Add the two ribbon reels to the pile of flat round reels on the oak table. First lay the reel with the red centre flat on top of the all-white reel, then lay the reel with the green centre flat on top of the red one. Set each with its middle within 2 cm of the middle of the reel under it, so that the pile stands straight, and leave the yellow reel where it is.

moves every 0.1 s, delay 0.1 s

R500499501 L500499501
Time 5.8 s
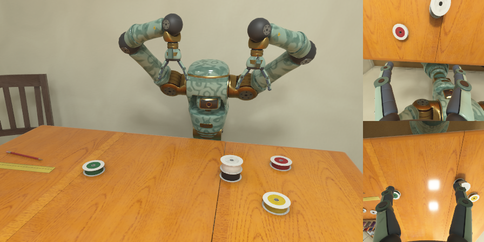C519 R494536474500600500597500478083t500451596i500549597e450510517 L558540453500600500402500522083t500550596i500451597e609516487

L502504500499500500500
L505511499498501500500
L511521496497502501500
L516531493494502502500
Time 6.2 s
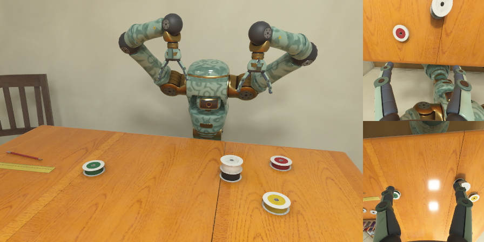C519 R494536474500600500598500478083t500451596i500549597e450509517 L561545452499600498403500524083t500550596i500451597e612519487

L520539492491503503500
L522544491489505503500
L524547490489505503500
L524547490488505504500
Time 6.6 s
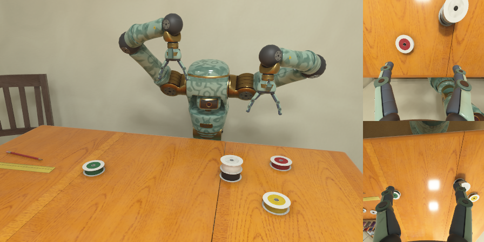C519 R494536474500600500598500478083t500450596i500549597e450509517 L570564447494598483404499529083t500550596i500451597e624533490

L524545490488505503500
L524542490490504503500
L521535491493503502500
L517527492495502501500
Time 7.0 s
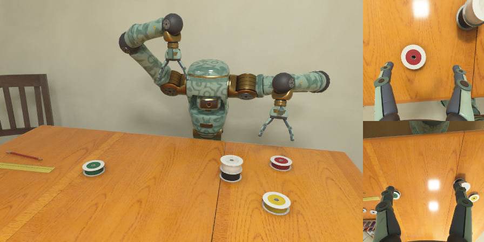C519 R494536474500600500598500478083t500450596i500549597e450509517 L579581443489595471406499535083t500550596i500451597e631544496

L512517495
L507509498
R499500502 L502503499
L500500500
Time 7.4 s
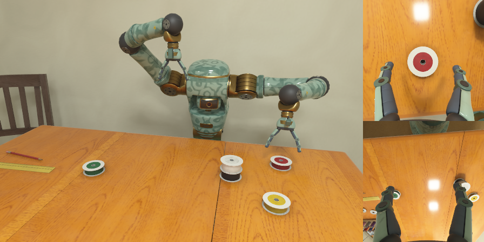C519 R494536474500600500598500478083t500450596i500549597e450509517 L584588440488594468407500536083t500550596i500451597e633550499

hold
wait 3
L499498502
hold
hold
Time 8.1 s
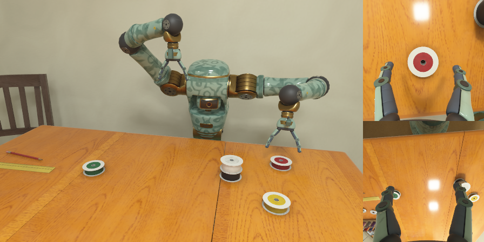C519 R494536475500600500598500478083t500450596i500549597e450510517 L584587440488594468407500536083t500550596i500451597e633550499

hold
L500504501
L500511502
L499517502
L499520501
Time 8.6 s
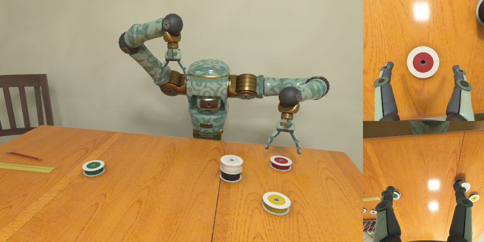C519 R494536475500600500598500478083t500450596i500549597e450510517 L584590441488594468407500536083t500550596i500451597e634551499

L500519501
L500515501
L499511501
L499508501
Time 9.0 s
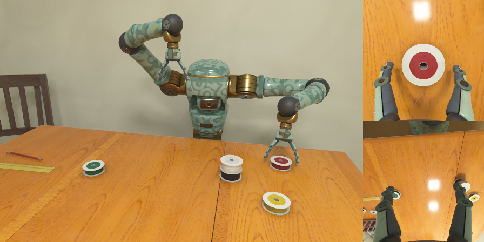C519 R494536475500600500598500478083t500450596i500549597e450510517 L584598441488594468407500536083t500550596i500451597e634552499

hold
L500500501
hold
hold
Lt500496500i500506500
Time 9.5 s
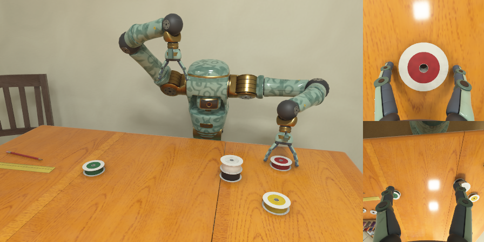C519 R494536475500600500598500478083t500450596i500549597e450510517 L584600440488594468407500536083t500550596i500451597e633553499

Lt500488500i500512500
Lt500488500i500512500
Lt500490500i500511500
Lt500493500i500504500
Lt500499500
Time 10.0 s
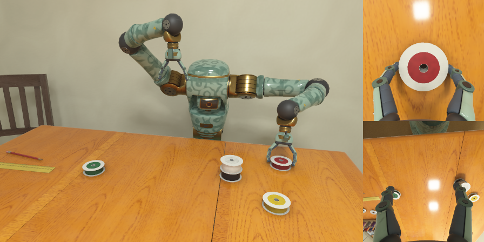C519 R494536475500600500598500478083t500450596i500549597e450510517 L584600440488594468407500536064t500538597i500463597e633553499

Lt500499501i500510501
Lt500495502i500519500
Lt500492502i500519500
Lt500487500i500518498
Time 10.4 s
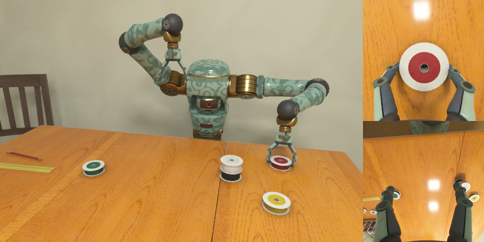C519 R494536475500600500598500478083t500450596i500549597e450510517 L584600440488594468407500536063t500539597i500465597e633553499

Lt500485499
hold
hold
L499491501t500488500i500519498
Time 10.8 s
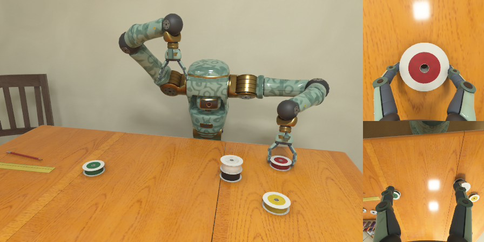C519 R494536475500600500598500478083t500450596i500549597e450510517 L584600440488594468407500536062t500538596i500465597e633553499

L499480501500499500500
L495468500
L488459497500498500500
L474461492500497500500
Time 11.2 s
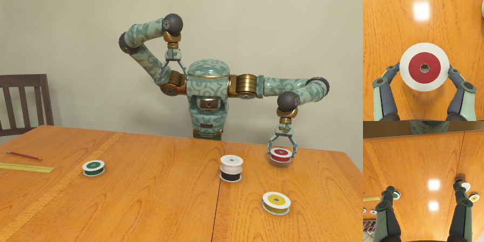C519 R494536475500600500598500478083t500450596i500549597e450510518 L581588440488594468406500534062t500538596i500465597e632549497

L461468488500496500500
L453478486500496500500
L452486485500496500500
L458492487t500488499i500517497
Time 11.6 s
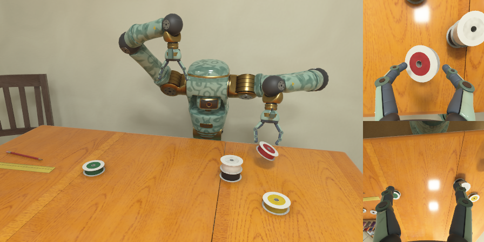C519 R494536474500600500598500478083t500450596i500549597e450510517 L566579434490594468404500529042t500530597i500477596e624540486

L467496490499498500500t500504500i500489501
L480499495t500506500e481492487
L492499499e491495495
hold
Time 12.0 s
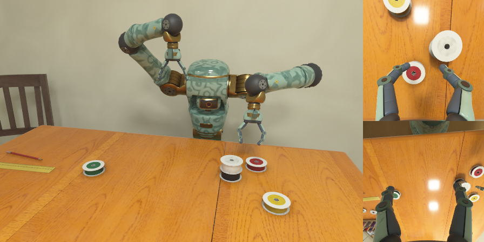C519 R494536475500600500598500478083t500450596i500549597e450509518 L553577430491594467404500527046t500530597i500473597e612535477

L500500501
hold
L501500502t500508500i500492500
L505503506500499500500t500517500i500482500
L510508510500497500500t500517500
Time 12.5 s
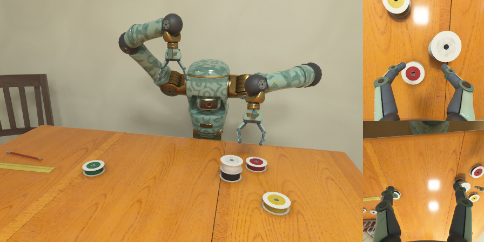C519 R494536475500600500598500478083t500450596i500549597e450510518 L553577431491594467404500527054t500533597i500468597e612534477

L515514514500494500500
L517517516500492500500
L515517514500494500500
L510514510500496500500
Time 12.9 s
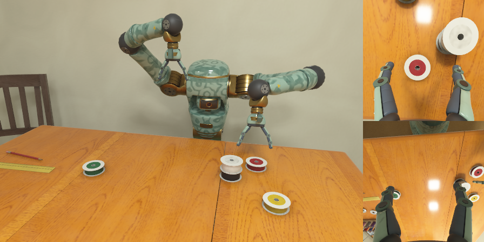C519 R494536475500600500598500478083t500450596i500549597e450510518 L559583436493594466402500519083t500550597i500451597e617538481

L505508506
L503504504
hold
hold
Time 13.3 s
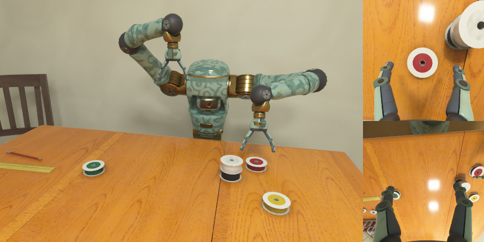C519 R494536475500600500598500478083t500450596i500549597e450510518 L562588438495594466401500516083t500550597i500451597e620541483

hold
L499505501
L500511501
L501517502
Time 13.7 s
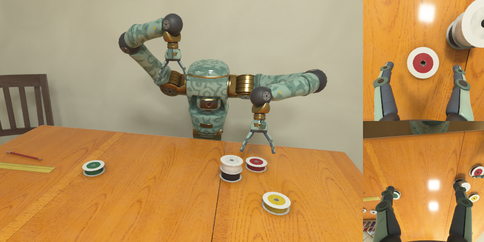C519 R494536475500600500598500478083t500450596i500549597e450510518 L562589438495594466401500516083t500550597i500451597e620541482

L501520502
L500519502
L500515501e496501496
L500511501e497499497
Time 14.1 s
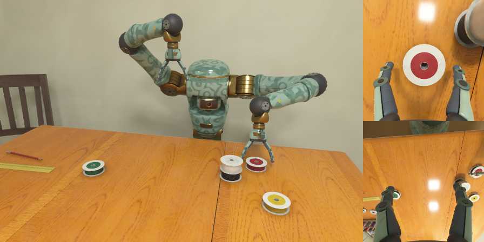C519 R494536475500600500598500478083t500450596i500549597e450510518 L563598439495594466401500516083t500550597i500451597e621544482

L500507501e499502498
L500504502
L500501501
hold
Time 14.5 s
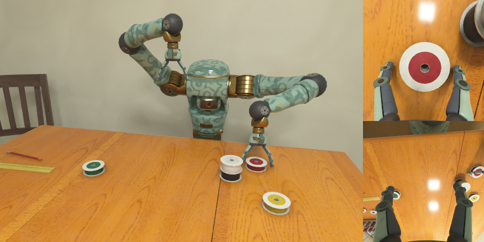C519 R494536475500600500598500478083t500450596i500549597e450510518 L563601439495594466401500516083t500550597i500451597e620545481

hold
Lt500496500i500506500
Lt500488500i500512500
Li500512500
Lt500490499i500511499
Lt500493500i500504500
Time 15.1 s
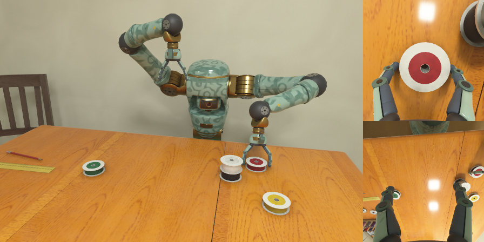C519 R494536475500600500598500478083t500450596i500549597e450510518 L563601439495594466401500516068t500540597i500461597e620545481

Lt500498501
Li500510501
Lt500495501i500519500
Lt500492501i500520499
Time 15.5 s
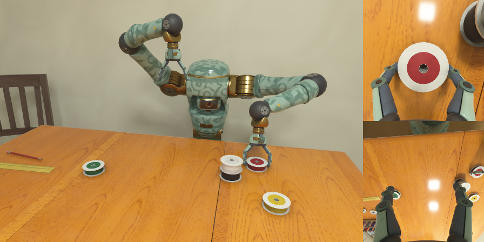C519 R494536475500600500598500478083t500450596i500549597e450510518 L563601439495594466401500516064t500538597i500463597e620545481

Lt500489501i500520498
Lt500485500
Li500518498
Lt500486500
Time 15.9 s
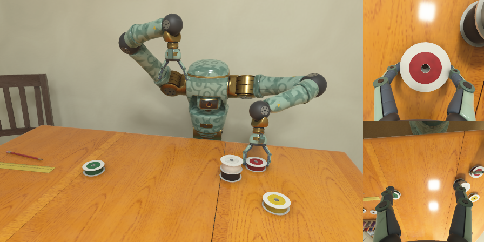C519 R494536475500600500598500478083t500450596i500549597e450510518 L563601439495594466401500516062t500539597i500466597e620545481

L500498501
L500491501t500488500i500521498
L500482501
L498470501500502500500
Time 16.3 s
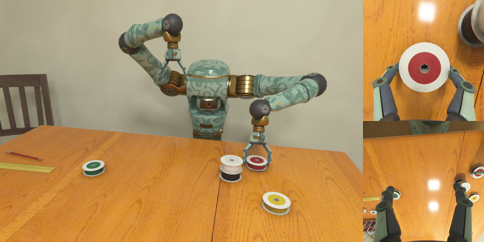C519 R494536475500600500598500478083t500450596i500549597e450510518 L563598439495594466401500516062t500538597i500465597e620544481

L496461499500504500500
L489459495500506500500
L482463491500506500500
L479475489500505500500e481484488
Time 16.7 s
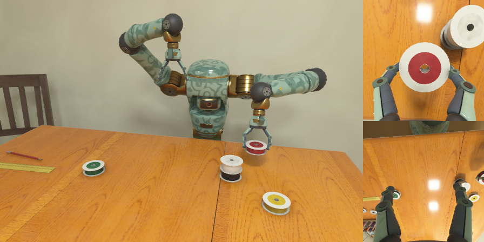C519 R494536475500600500598500478083t500450596i500549597e450510518 L560583437492594467402500522062t500538597i500465597e619540482

L479487490500504500500e479487487
L485495493
L491498496
hold
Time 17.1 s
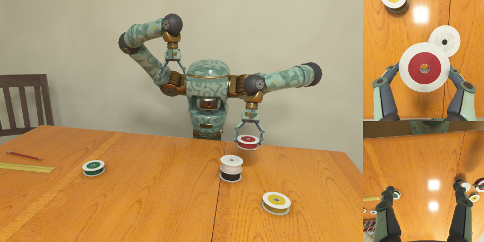C519 R494536475500600500598500478083t500450596i500549597e450510518 L552578433491594467404500527062t500538597i500465597e612534478

hold
L500499501
hold
L499499500
L493500497
L486501493
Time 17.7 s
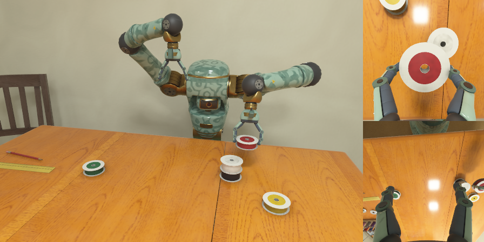C519 R494536475500600500598500478083t500450596i500549597e450510518 L551578432491594467404500526062t500538597i500465597e611534477

L479502488499501499500
L474503485
L477510488
L485515493
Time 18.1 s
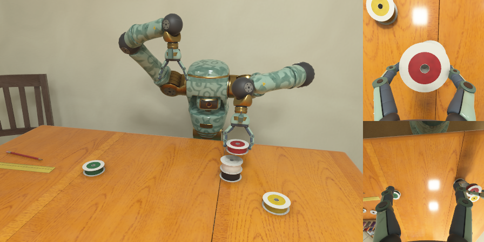C519 R494536475500600500598500478083t500450596i500549597e450510518 L542580426491594467404501527062t500538597i500465597e603533472

L494514497
L499511500
L500508501
L500506501
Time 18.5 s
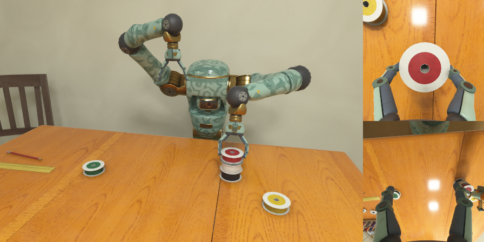C519 R494536475500600500598500478083t500450596i500549597e450510518 L539586425491594467404501527062t500538597i500465597e599536469

L500503501
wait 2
Lt500493501i500510500
Lt500500501i500500501
Lt500502500i500498500
Lt500504500i500496500
Lt500509499i500489499
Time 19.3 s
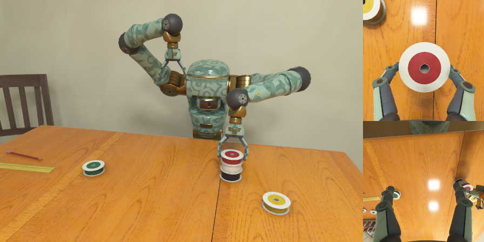C519 R494536475500600500598500478083t500450596i500549597e450510518 L539587425491594467404501527066t500540597i500463597e599537468

Li500490500
Lt500504500i500493500
Li500498500
Lt500499500
Lt500499500
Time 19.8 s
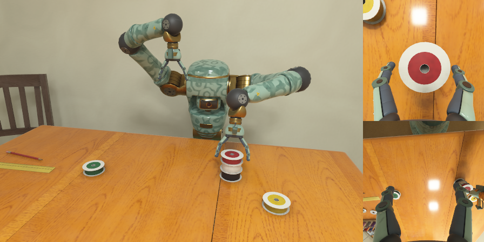C519 R494536475500600500598500478083t500450596i500549597e450510518 L539587425491594467404501527083t500547596i500453597e599537468

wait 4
L501500501
hold
hold
hold
R494504498 L500490501t500503500i500497500e498494501
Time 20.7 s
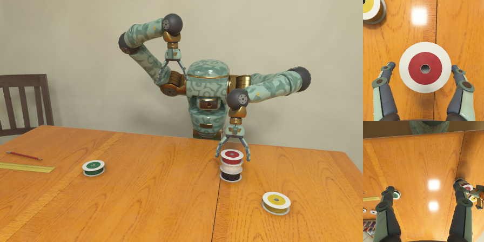C519 R494536475500600500598500478083t500450596i500549597e450510518 L540587425491594467404501527082t500547596i500454597e599537468

R487509493499501500500 L502481503e501490504
R479515488497501501500 L509472508e508489508
R472520483496501501500 L518467513e517490513
R467524480495502501500 L530472521e529494520
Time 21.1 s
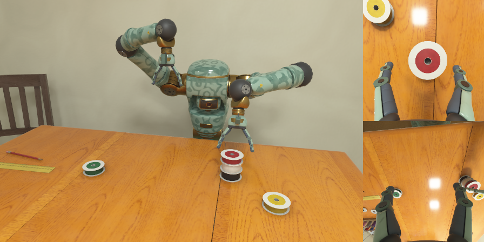C519 R487541470499600498597500477083t500450596i500549597e447512518 L542578427491594467404501527083t500550596i500450597e601533471

R464527478494503502500 L540481527
R463528477494503502500 L546486529
R462528476493503502500 L546488529
R462528477493503503500 L543490527
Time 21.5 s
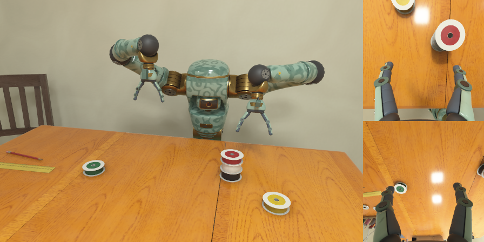C519 R469555459496599488596500472083t500450596i500549597e439523518 L562570439491594466404501527083t500550596i500450597e621535485

R462528477492503503500e491515499 L538492525
R462528477492504502500 L528494519
R463528477493504502500 L518495512
R463529477493503502500 L509497506
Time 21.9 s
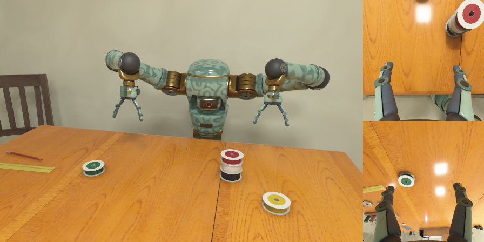C519 R455566449492597479595500468083t500450596i500549597e436528518 L574567447491594466404501527083t500550596i500450597e629541494

R463529477493503502500
R464530478494503502500
R466530479495502502500
R472526483
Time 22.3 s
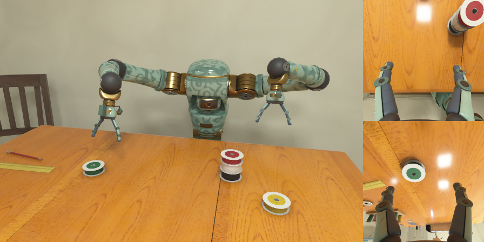C519 R439579439488595471593500464083t500450596i500549597e434536515 L576567447491594467404501527083t500550596i500450597e630542496

R479522487498501501500
R487515492
R493509497e504502492
R498503499e503500497
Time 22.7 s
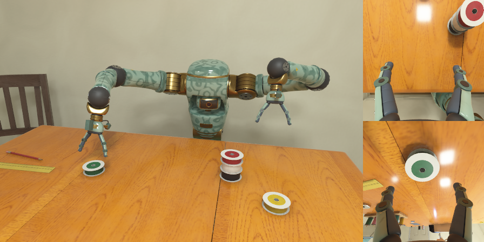C519 R430588434487594468593500463083t500450596i500549597e434541511 L575567447491594467404501527083t500550596i500450597e630542496

Re502501496
R500499501
hold
L500500501
hold
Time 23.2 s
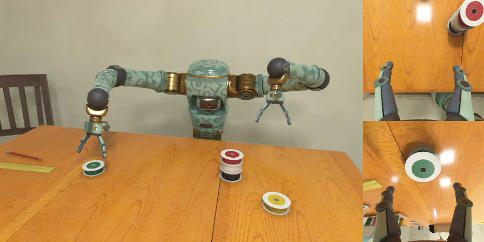C519 R430588433487594468593500463083t500450596i500549597e435541510 L575567447491594467404501527083t500550596i500450597e630542496

R501499502
R501498503
hold
hold
hold
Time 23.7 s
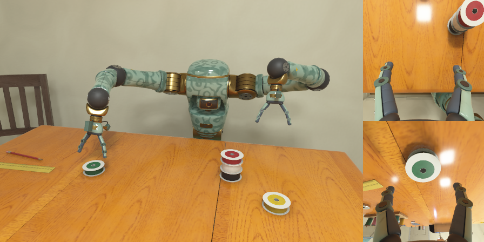C519 R430588434487594468593500463083t500450596i500549597e434541511 L575567447491594467404501527083t500550596i500450597e630542496

R500508501
R500517501
R500522501
R501522502
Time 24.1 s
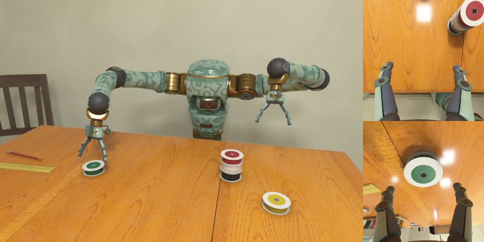C519 R430593434487594468593500463083t500450596i500549597e434543510 L575567447491594467404501527083t500550596i500450597e630542496

R501518502
R500513501
R500506501
hold
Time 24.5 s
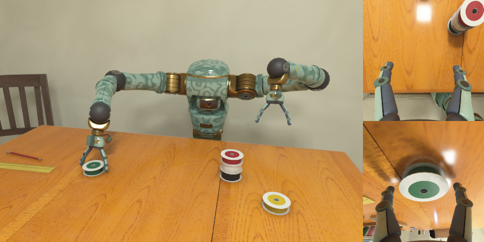C519 R430600434487594468593500463083t500450596i500549597e434546510 L575567447491594467404501527083t500550596i500450597e630542496

hold
Rt500504500i500494500
Rt500512500i500488500
Rt500512500i500489500
Rt500510499i500490499
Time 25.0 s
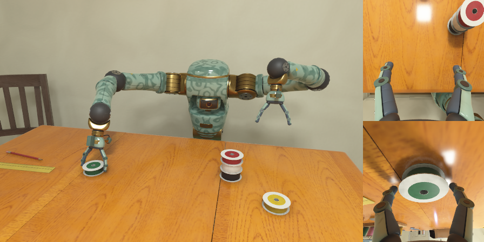C519 R430600434487594468593500463072t500458597i500541597e434546510 L575567447491594467404501527083t500550596i500450597e630542496

Rt500507500i500496500
Rt500500501
Rt500501502i500489501
Rt500506501i500481500
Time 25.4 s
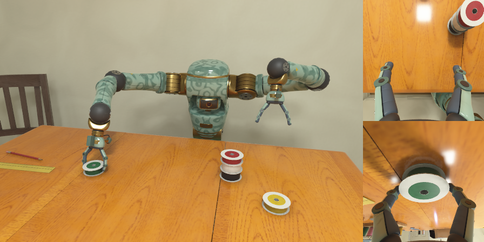C519 R430600434487594468593500463065t500462597i500538597e434546510 L575567447491594467404501527083t500550596i500450597e630542496

Rt500509501i500482500
Rt500514500i500482499
Rt500515500
hold
Rt500513500i500481499
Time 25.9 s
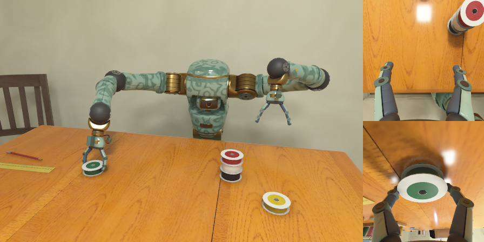C519 R430600434487594468593500463062t500462597i500535597e434546510 L575567447491594467404501527083t500550596i500450597e630542496

R500498501
R500491501
R501481501
R506468501e503486501
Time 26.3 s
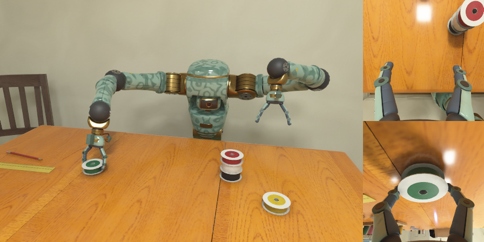C519 R430598434487594468593500463062t500463597i500536597e434546510 L575567447491594467404501527083t500550596i500450597e630542496

R513460500500499499500e506480499
R528462499500497500500
R542470498500495500500
R551481497500493500500
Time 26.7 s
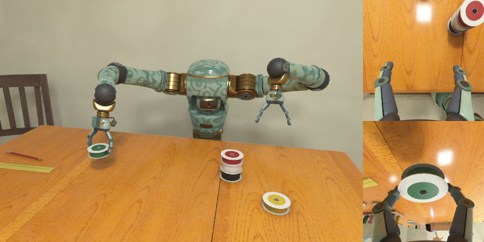C519 R439583433488594468594500465062t500463597i500536597e436538510 L575567447491594467404501527083t500550596i500450597e630542496

R554490497500492500500
R555493497500491500500e517490484
R556494497500490499500e519491483
R556494497499489499500e521492482
